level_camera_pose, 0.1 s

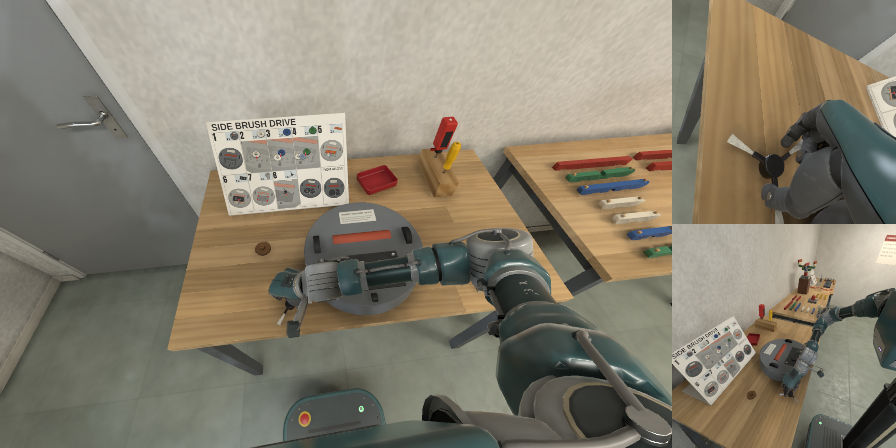R -127 682 241, 0 100 0, -92 0 40, 29, tips 15 17 124, 15 78 125, 6 43 74, -10 40 66, -22 39 59. Base. Camera 1490, 0 81 59, 100 0 0
R468671310500600500408500540029t500500500i500500500m500500500r500500500l500500500 B500500500

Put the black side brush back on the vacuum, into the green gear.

R468673310500600500408500540029t499499500r500500501
